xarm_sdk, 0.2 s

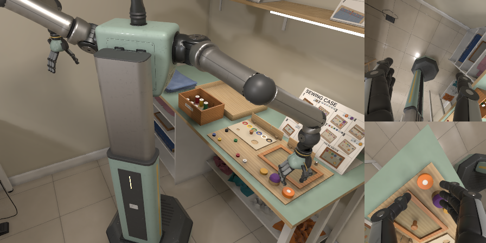R -59 -716 102, 0 0 -100, -20 98 0, 60, tips 0 -39 145, 23 38 146, 0 38 147, -23 38 146. L 196 526 371, 1 0 -100, 90 -43 1, 126, tips 0 76 145, 23 -74 147, 0 -74 147, -23 -74 147. Base. Camera -931 -437 917, 80 20 -56, 26 -97 2
right.set_servo_cartesian([-58.7, -715.8, 101.7, 180.0, 0.2, -168.5])
right.set_gripper_position(401)
right.move_thumb(0.0, -39.3, 145.0)
right.move_index(23.0, 38.0, 146.4)
right.move_middle(0.0, 38.0, 146.8)
right.move_ring(-23.0, 38.0, 146.4)
left.set_servo_cartesian([196.0, 525.7, 370.5, 179.5, -0.1, 64.4])
left.set_gripper_position(850)
left.move_thumb(0.0, 75.7, 144.9)
left.move_index(23.0, -74.1, 146.5)
left.move_middle(0.0, -74.1, 146.5)
left.move_ring(-23.0, -74.1, 146.5)
base.move(0.0, 0.0, 0.0)

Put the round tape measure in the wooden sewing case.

right.set_servo_cartesian([-64.0, -718.6, 80.9, 180.2, 0.0, -168.4])
right.set_gripper_position(406)
right.move_thumb(0.0, -39.7, 145.1)
right.move_index(23.0, 38.3, 146.4)
right.move_middle(0.0, 38.3, 146.9)
right.move_ring(-23.0, 38.3, 146.4)
left.set_servo_cartesian([196.3, 525.3, 370.6, 179.6, -0.1, 64.4])
base.move(-0.2, 0.0, 0.0)
